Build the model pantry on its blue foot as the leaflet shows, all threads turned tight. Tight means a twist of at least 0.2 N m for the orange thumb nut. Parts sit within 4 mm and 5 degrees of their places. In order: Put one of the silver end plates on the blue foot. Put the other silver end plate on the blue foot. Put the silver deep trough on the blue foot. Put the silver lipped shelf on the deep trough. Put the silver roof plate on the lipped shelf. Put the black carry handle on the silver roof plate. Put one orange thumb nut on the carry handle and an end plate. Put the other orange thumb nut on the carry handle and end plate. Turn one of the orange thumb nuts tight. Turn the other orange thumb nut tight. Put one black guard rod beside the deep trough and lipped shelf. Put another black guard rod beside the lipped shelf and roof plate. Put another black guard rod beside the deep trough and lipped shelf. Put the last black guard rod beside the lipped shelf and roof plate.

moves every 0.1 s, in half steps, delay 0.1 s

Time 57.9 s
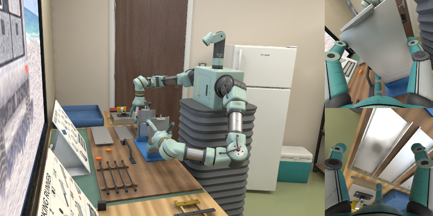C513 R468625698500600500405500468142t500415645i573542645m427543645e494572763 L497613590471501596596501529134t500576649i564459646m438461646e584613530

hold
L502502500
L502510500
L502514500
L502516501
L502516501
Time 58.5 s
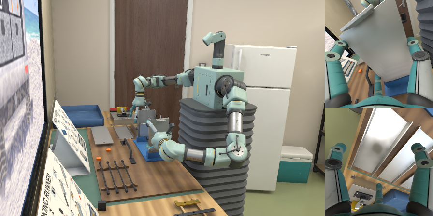C513 R468625698500600500405500468142t500415645i573542645m427543645e494572763 L497614590471501596596501529134t500576649i564459646m438461646e584613531

L502518501
L504516501
L504514501
L502510500
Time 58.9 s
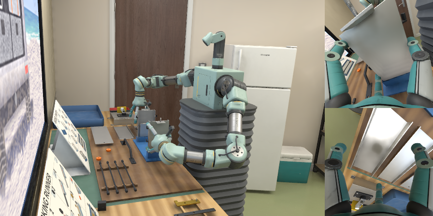C513 R468625698500600500405500468142t500415645i573542645m427543645e494572763 L497618590472501596596501528134t500576649i564459646m438461646e584615532

L502510500
hold
hold
hold
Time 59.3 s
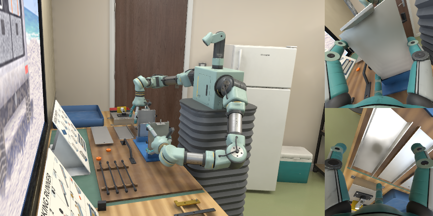C513 R468625698500600500405500468142t500415645i573542645m427543645e494572763 L497619590471501596596501529134t500576649i564459646m438461646e584615532

hold
Lt500510496i509495497m492495498
Lt500513496i516491493m485492494
Lt500513495i517490492m483491493
L502500501t500508496i515492491m483491491
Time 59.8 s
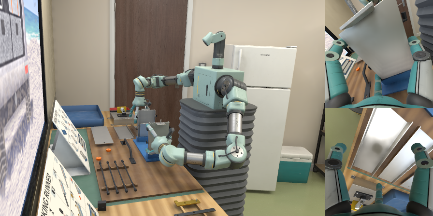C513 R468625698500600500405500468142t500415645i573542645m427543645e494572763 L497620590471501596596501529142t500582647i570456644m434458645e584615532

Lt500500499i507497497m491497496
Lt500498500i503501500m496500499
Li500502502m499502501
Li500502502m499501501
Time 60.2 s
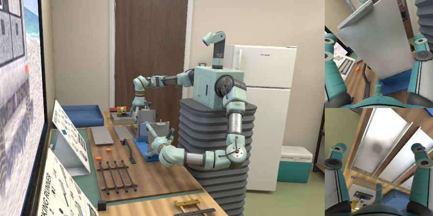C513 R468625698500600500405500468142t500415645i573542645m427543645e494572763 L497620590471501596596501529142t500588644i584449637m419451638e584615532

Lm498500500
hold
Lm499500500
hold
